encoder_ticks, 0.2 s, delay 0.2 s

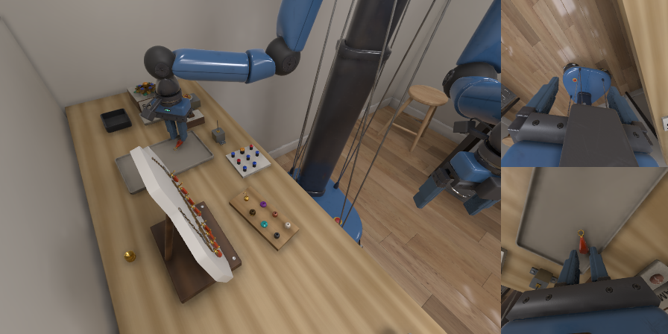R joints 65 5 94 0 -99 120, 244 -565 35, -1 0 -100, -7 -100 0, 23. L joints -18 7 106 0 -114 18, 451 96 121, 0 0 -100, 0 -100 0, 94. Torso joints 802. Base. Camera 773 -291 509, -67 -6 -74, -13 99 4
2783,2105,3113,2044,922,3408,23,1845,2133,3257,2048,754,2251,94,802,0,0,2048

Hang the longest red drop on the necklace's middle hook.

2780,2102,3083,2044,957,3431,23,1845,2133,3257,2048,754,2251,94,802,0,0,2048
